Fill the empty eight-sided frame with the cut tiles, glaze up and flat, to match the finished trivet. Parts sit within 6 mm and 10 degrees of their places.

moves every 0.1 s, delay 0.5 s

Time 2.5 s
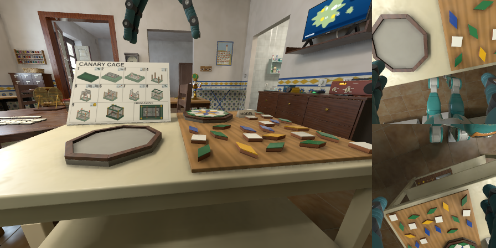C517 R533462264500600500401500517126t500425646i512574647m488574647e605422254 L482474330501600500599499483126t500575645i512426647m488426647e415428300 E509516

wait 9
Rt500501500i500499500m500499500 L499500499
R501504502500501500500t500509500i500491500m500491500 L495500497
R503508504500503500500t500512500i500488500m500488500 L490500493
R505512507500504500500t500511500i500489500m500489500 L484500489
R506515509500505500500t500508499i500490499m500490499 L478500486
R508521512500506500500t500507500i500489500m500489500 L471500482
R509524514500506500500t500506500i500489500m500489500 L466500478
R511527515500505500500t500506500i500488500m500488500 L462499475
R511529516501505500500t500507500i500489497m500489497 L460499473
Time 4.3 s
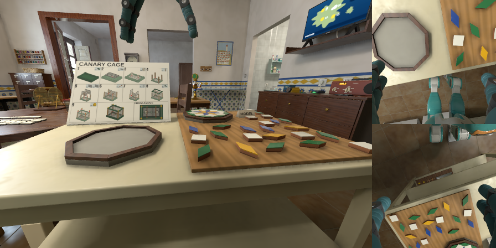C517 R534464265500600500402500520112t500435646i512564647m488564647e606423254 L479474328501600500599499483126t500575645i512426647m488426647e410428298 E509516

R512530517501506500500t500508500i500489492m500489492e510514498 L459500473
R511529517500506500500t500508500i500488486m500488486e510513498 L459500473
R512530517500505500500t500509497i500488487m500488487e508513499 L459499473
R512530517500506500500t500509493i500489491m500489491 L458500473
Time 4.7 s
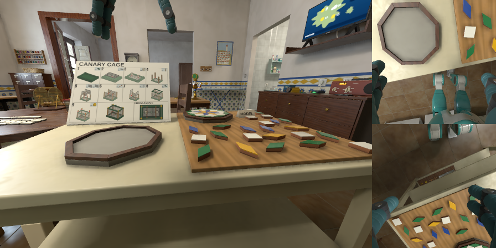C517 R538473271500600499404500528091t500443646i512551647m488551647e610429254 L466474320501600501599499483126t500575645i512426647m488426647e395430291 E509516

R511530517501506500500t500509490i500490496m500490496 L458500472
R511529517501506500500t500511487i500491499m500491499 L459500473
R511528516500506500500t500511490i500495500m500495500 L461499474499500500500
R511526515500505500500t500509494i500497500m500497500 L463499476
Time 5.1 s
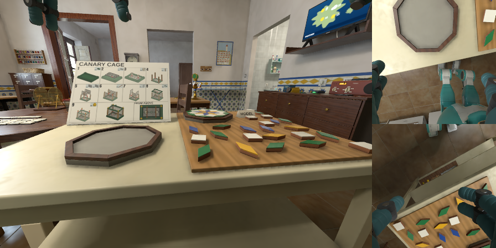C517 R543487278500600499407500536066t500452646i512535637m488535637e614435254 L448474308501600501599499483126t500575645i512426647m488426647e379434278 E509516

R510523513501505500500t500506498 L468500480
R507519511501506500500t500505499 L475500483
R505514508500505500500t500505500 L481500487
R503509506500503500500t500506499i500499499m500499499 L487500492
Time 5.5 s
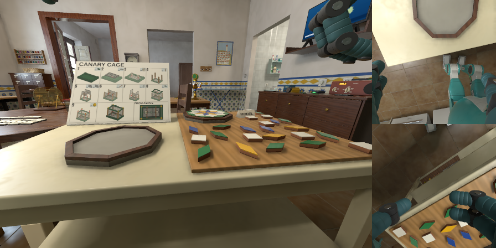C516 R551491286500600500409500542044t500463636i512525631m488525631e620433256 L436467300501600501599499484126t500575645i512426647m488426647e372433267 E509516

R502505503t500507498i500497498m500497498 L493500496
Rt500500499i500499500m500499500
Rt500499501i500500501m500500501
Ri500501501m500501501
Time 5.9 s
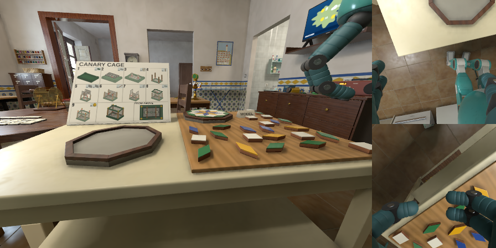C516 R556502292500600500414500551031t500474629i512522631m488522631e621439257 L421467290501600500599499484126t500575645i512426647m488426647e364441251 E509516

B500500501
B501500508
B502500522
B502501539
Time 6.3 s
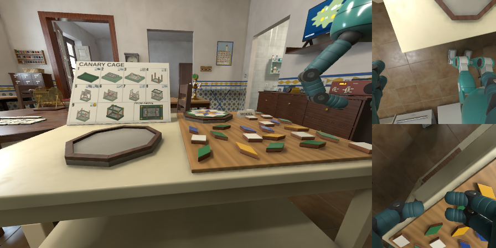C516 R556504293500600500415500552026t500478629i512521631m488521631e622439257 L418467288501600500599499484126t500575645i512426647m488426647e364441249 E509516

B503501552
B504501562
B505501568
B505502571
B505502569
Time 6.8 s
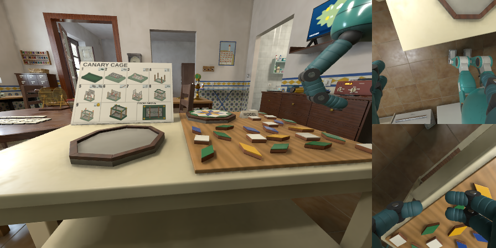C516 R555508296500600500414500551027t500477630i512521631m488521631e619443263 L417471289501600500599499485126t500575645i512426647m488426647e362445247 E509516

B504501563
B503501553
B502501540
B502500525
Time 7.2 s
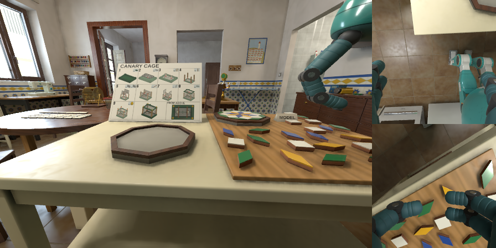C516 R556508297500600500413500549027t500477630i512521631m488521631e622443263 L418470287501600500599499487126t500575645i512426647m488426647e364445246 E509516

B501500510
hold
hold
hold
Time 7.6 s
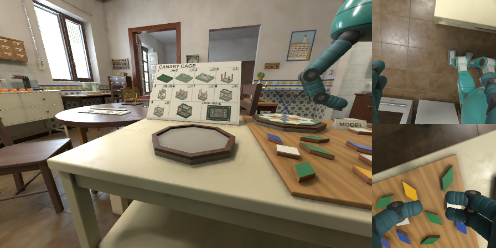C517 R556509295500600500412500547027t500477630i512521631m488521631e622445265 L418472281501600500599499490126t500575645i512426647m488426647e366447237 E509516

hold
hold
E490500
E464500
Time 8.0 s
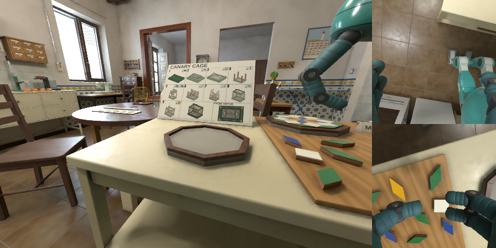C516 R555508292500600500415500552027t500477630i512521631m488521631e620444255 L417471287501600500599499483126t500575645i512426647m488426647e362446248 E509516

E433500
E410500
E406500
E425500
hold
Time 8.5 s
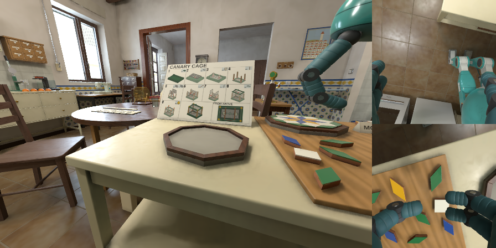C516 R555508292500600500415500552027t500477630i512521631m488521631e620444256 L417471287501600500599499484126t500575645i512426647m488426647e362446248 E508516

hold
hold
hold
hold
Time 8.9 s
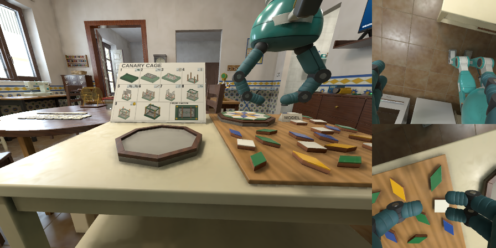C516 R541507304500600500404500526027t500477630i512521631m488521631e614442288 L410470261501600500599499512126t500575645i512426647m488426647e368444208 E487516

hold
hold
R499506499
R498514499
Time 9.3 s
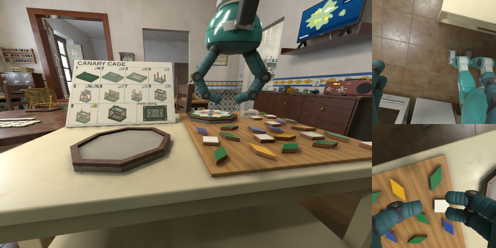C515 R518507313500600500400500507027t500477630i512521631m488521631e592443312 L398470245501600500595499531126t500575645i512426647m488426647e368445185 E481516

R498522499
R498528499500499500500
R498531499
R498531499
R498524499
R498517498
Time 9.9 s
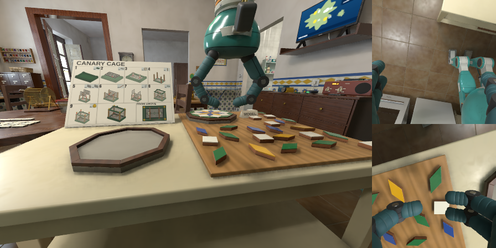C515 R517511313500600500400500506027t500477630i512521631m488521631e591445314 L398470244501600500595499532126t500575645i512426647m488426647e368445184 E481516

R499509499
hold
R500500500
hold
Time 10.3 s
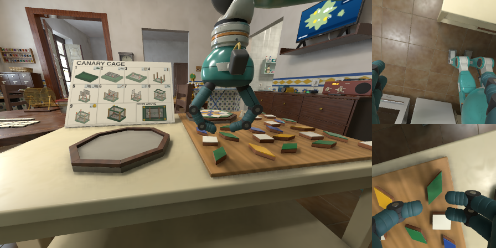C515 R517523313500600500400500505027t500477630i512521631m488521631e590450316 L398470244501600500595499532126t500575645i512426647m488426647e368445184 E481516

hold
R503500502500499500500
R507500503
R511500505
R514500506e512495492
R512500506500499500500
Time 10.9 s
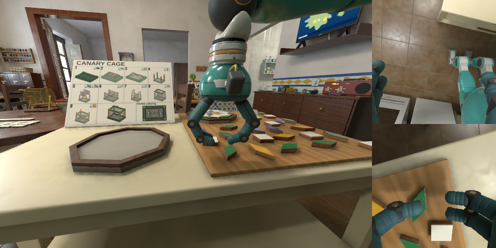C515 R516528312500600500400500505027t500477630i512521631m488521631e589453317 L398470244501600500595499532126t500575645i512426647m488426647e368445184 E481516

R509500504
hold
hold
R500500500
